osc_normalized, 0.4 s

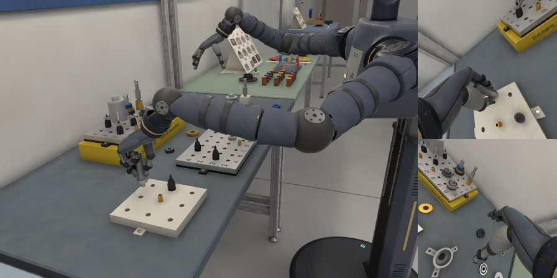R 611 -300 221, 0 0 -100, 100 0 0, 96, tips 15 -12 123, 21 106 124, 4 106 125, -13 107 122, -28 104 102. L 714 362 87, 0 0 -100, -98 18 0, 10, tips 15 -33 124, 24 -59 126, 6 -57 125, -10 -41 57, -21 -40 52. Base. Camera 425 1098 504, 13 -91 -40, -99 -12 -4

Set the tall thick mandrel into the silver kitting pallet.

[0.000, 0.000, 0.000, 0.000, 0.000, 0.000, -1.00, 0.000, 0.000, 0.000, 0.000, 0.000, 0.000, 0.000, 0.000, 0.000, 0.000, 0.000, 0.000, 0.000, 0.000, 0.000, -0.051, -0.559, 0.029, 0.000, 0.000, 0.000, 1.00, 0.000, -0.008, -0.001, 0.000, 0.005, -0.006, 0.000, 0.000, 0.000, 0.005, -0.008, -0.003, -0.003, -0.006, -0.006, 0.000, 0.000, 0.000]
